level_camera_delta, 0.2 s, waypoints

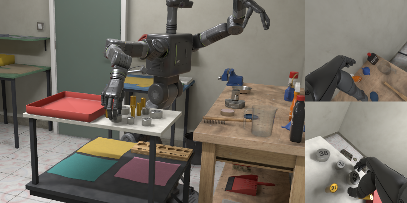R -130 419 1403, 0 100 0, -23 0 -97, 60, tips 15 9 124, 24 85 126, 7 84 125, -10 41 66, -22 39 60. L 539 87 1976, 0 100 1, -83 0 56, 96, tips 15 12 123, 21 -106 124, 4 -106 125, -13 -107 122, -28 -104 102. Base. Camera 767, 1 25 97, 100 -3 0

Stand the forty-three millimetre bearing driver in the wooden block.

R500500500500500500497t500502500i500498500m500497500r500500500l500500500 L500500500 B500500500
